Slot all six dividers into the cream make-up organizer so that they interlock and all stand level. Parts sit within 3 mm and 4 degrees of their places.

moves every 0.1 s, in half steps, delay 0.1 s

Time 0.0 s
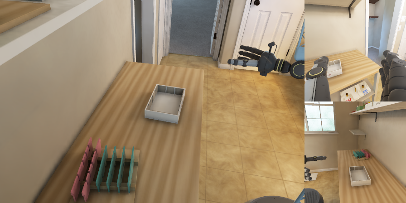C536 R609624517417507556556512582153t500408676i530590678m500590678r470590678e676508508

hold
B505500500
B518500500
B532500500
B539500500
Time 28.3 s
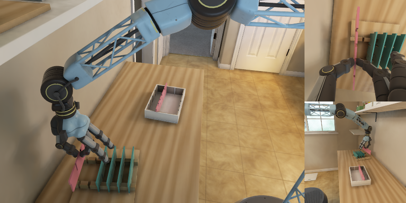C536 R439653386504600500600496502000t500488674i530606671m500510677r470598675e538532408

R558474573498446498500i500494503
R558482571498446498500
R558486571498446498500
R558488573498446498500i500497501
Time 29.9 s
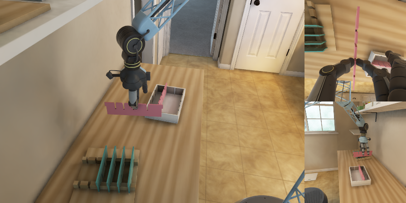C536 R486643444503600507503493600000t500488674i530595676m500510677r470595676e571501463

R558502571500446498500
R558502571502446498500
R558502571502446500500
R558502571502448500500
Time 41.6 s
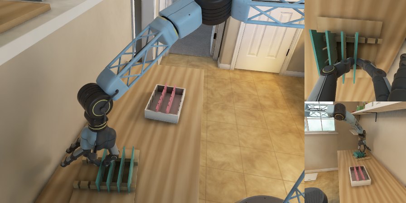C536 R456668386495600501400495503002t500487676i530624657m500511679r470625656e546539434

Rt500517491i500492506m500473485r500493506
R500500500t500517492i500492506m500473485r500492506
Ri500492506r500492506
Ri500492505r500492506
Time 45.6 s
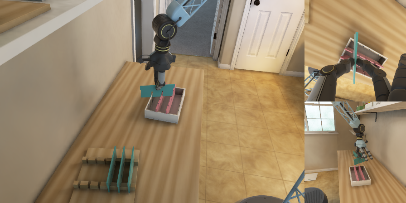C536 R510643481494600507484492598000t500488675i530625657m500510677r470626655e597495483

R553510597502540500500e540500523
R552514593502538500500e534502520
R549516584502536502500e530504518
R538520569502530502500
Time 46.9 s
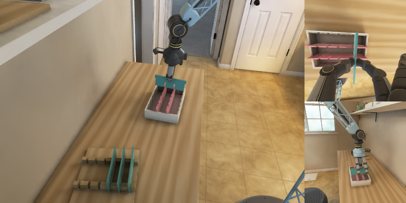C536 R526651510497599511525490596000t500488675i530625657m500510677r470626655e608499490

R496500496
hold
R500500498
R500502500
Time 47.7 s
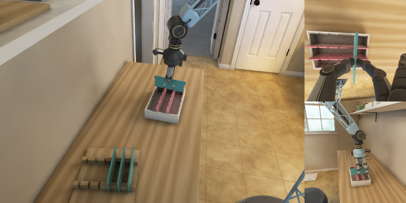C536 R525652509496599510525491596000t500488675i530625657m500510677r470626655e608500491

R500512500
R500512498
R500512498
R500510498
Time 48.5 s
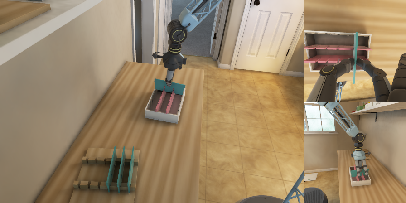C536 R525657509496599510525491596000t500488675i530625657m500510677r470626655e607503491

R504504498
R502504498500500498500
R500506500498500496500
R496506500499500494500
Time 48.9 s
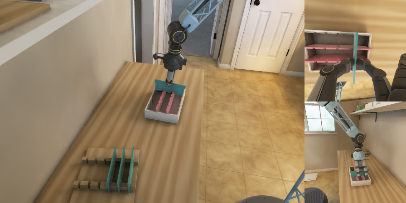C536 R526658509497599510525491596000t500488675i530625657m500510677r470626655e607504491

R496508502499500494500
R494508501499500492500
R496510502499500494500
R496510502
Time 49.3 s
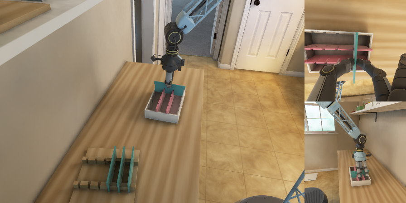C536 R525660509502600509525491596000t500488675i530625657m500510677r470626655e604507491

R498510500
R500510500
R500510500
R500512500
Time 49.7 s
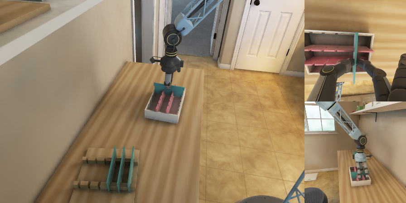C536 R525662510502600509524491597000t500488675i530625657m500510677r470626655e603510491

R500510500
R500512500
R500512498
R500512498
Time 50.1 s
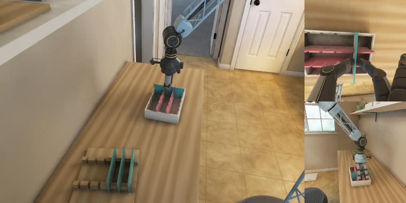C536 R524665510502600509524491597000t500488675i530625657m500510677r470626655e603512492

R500512498
R500512500
R500512500
R500510500
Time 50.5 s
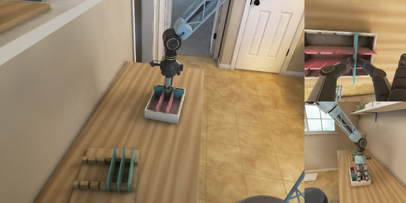C536 R524667510502600509525491597000t500488675i530625657m500510677r470626655e602514492

R500508500
R500504500
R500502500
hold
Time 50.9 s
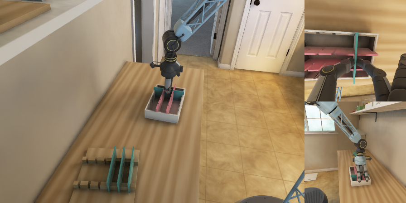C536 R524669510502600509524491597000t500488675i530625657m500510677r470626655e602515492

hold
Rt500511495i500501499m500482491r500499502
Rt500503499m500495498r500500501
Rt500499500i500500501m500501500r500499500
hold
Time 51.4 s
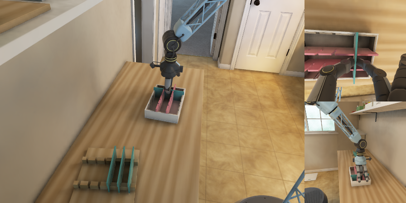C536 R524669510502600509524491597000t500487675i530625657m500511678r470626655e602515492

Rt500499500i500499501r500499500
Rt500499500m500500499r500497501
Rt500496499m500503499r500505495
hold
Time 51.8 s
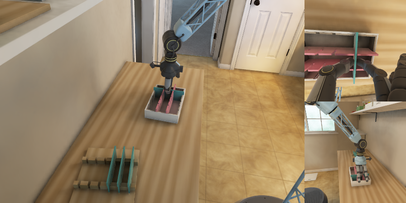C536 R524669510502600509524491597004t500485675i530624658m500512678r470618663e602515492

Rt500497500m500503500
Rm500503501r500506495
R500496500t500499501r500501499
R500482500t500499501r500503497
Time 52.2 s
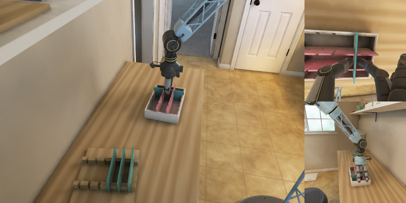C536 R524669510502600509524491597011t500482675i530624658m500516678r470622660e602515492

R497464494500502500500r500504496
R491448473498508500500r500503497
R482446446498516498500r500503497
R474458416498526498500r500503497
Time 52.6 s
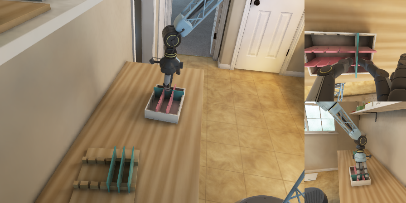C536 R523661506502600508528492596012t500481676i530624658m500517678r470620661e602510491

R466472395498532500500r500503497e447454454
R463482387498534500500e440462449
R463484387500534500500r500503497e442470449
R463488387498534500500r500503497e444478449
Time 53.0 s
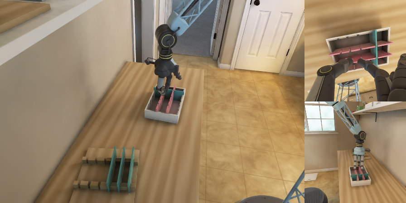C536 R516656486504600507548492587012t500481676i530624657m500517678r470618663e593501482

R463492389498534500500r500503497e444482447
R463494389498534500500r500503497
R465496387498534500500r500505496
R465496387498536500500
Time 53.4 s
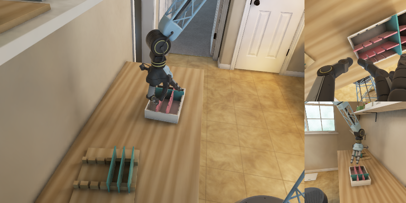C536 R509654463505600505568493573012t500481676i530624657m500517678r470616665e581497472

R463496389498536500500r500506495
R461498387498534500500r500505496
R463500387500534500500r500504496
R463500389500534502500e446496427
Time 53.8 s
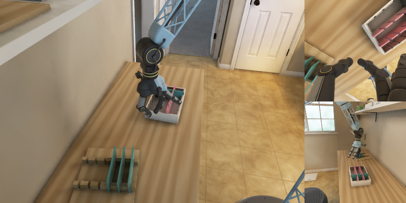C536 R501654440506600503584493553012t500481676i530624657m500517678r470622659e570495460

R463500389500534502500e448498426
R463502389498534502500e452502426
R465506387498534500500
R465508389500534500500
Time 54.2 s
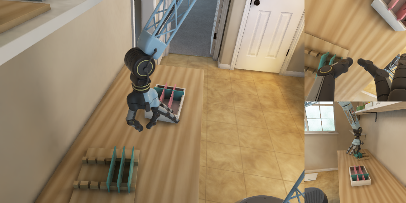C536 R493654417506600501595494531012t500481676i530624657m500517678r470624657e559495444

R464508391500534502500
R466510397500532502500
R470514408500528502500
R475516425500522502500
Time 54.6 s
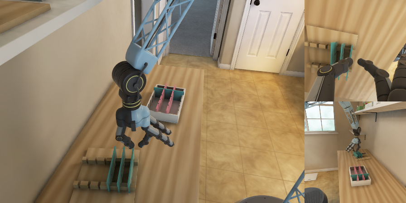C536 R486656395505600500600495507012t500481676i530624657m500517678r470625657e551497429

R482518444500516500500
R490518469498510500500
R497518488
R500512500
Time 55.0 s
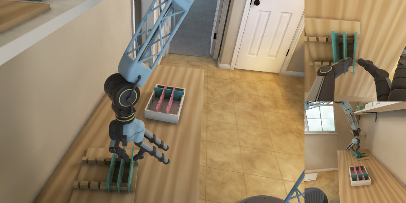C536 R483660385505600499600495497012t500481676i530624657m500517678r470625657e546502420

R500504500500500502500
hold
hold
R500510502502500500500
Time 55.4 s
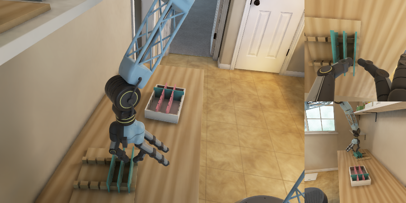C536 R483661385504600499600496497012t500481676i530624657m500517678r470625657e546503420

R500522502
R500530500
R500528500
R502522500
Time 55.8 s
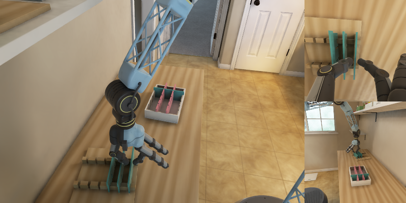C536 R483665385504600500600496497012t500481676i530624657m500517678r470625657e545505419

R500516498
R498508498e495504489
R500504500
hold
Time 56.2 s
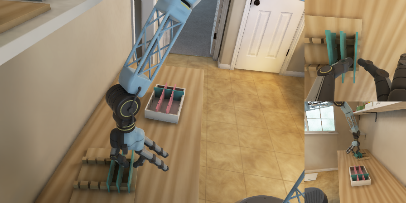C536 R483668385505600500600495497012t500481676i530624657m500517678r470625657e544508418

hold
hold
hold
hold
R500500502
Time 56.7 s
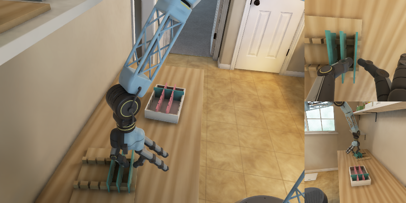C536 R483668385504600500600496497012t500481676i530624657m500517678r470625657e543508418

hold
hold
hold
Rt500503500m500497500
Rt500505500m500495500
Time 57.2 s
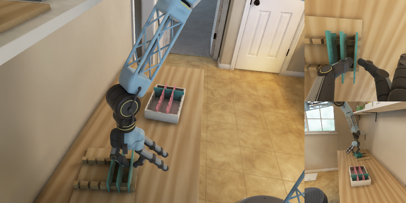C536 R483668385504600500600496497012t500481676i530624657m500517678r470625657e543508418

hold
Rt500505500m500495500
Rt500505500m500495500
Rt500501500m500499500
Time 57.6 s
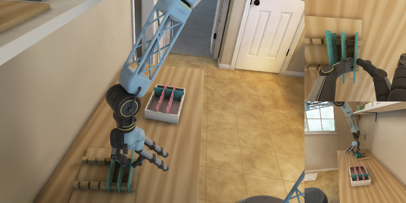C536 R483668385504600500600496497003t500486676i530624657m500512678r470625657e543508418

Rt500506497i500498501m500489495r500497503
Rt500513493i500495504m500478488r500493506
Rt500518491i500493506m500472485r500493506
R500498500i500492506r500492506
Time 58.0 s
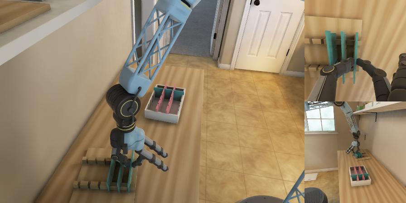C536 R483668385504600500600496497000t500488675i530621660m500510678r470622659e543508418

Ri500492506r500492506
Ri500492506r500492506
Ri500492505r500492505
Ri500492505r500492505
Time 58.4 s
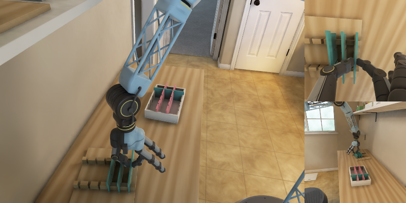C536 R483668385504600500600496497000t500488675i530612667m500510677r470612667e544508418

Ri500493504r500492505
Ri500511493r500511493
Ri500511493r500511493
Ri500511492r500510493
